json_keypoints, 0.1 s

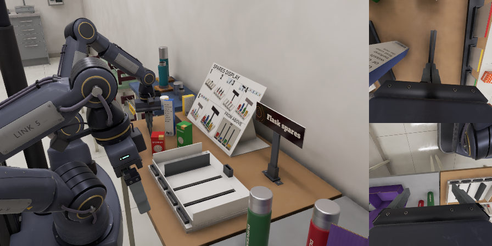R 165 -380 293, 20 0 -98, 0 100 0, 110. L 416 378 48, 0 0 -100, -98 20 0, 2. Base. Camera 64 -886 667, 35 84 -43, 92 -39 -3
{"right": {"points": [140.2, -379.9, 410.8, 164.7, -444.6, 293.1, 164.6, -314.6, 293.5]}, "left": {"points": [416.1, 378.8, 167.8, 405.2, 380.6, 47.8, 426.8, 376.2, 47.8]}, "base": [0.0, 0.0, 0.000]}

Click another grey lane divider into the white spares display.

{"right": {"points": [139.8, -380.2, 410.7, 164.5, -444.8, 293.1, 164.4, -314.8, 293.5]}, "left": {"points": [385.9, 358.3, 197.2, 376.4, 360.7, 77.1, 395.8, 355.5, 77.2]}}
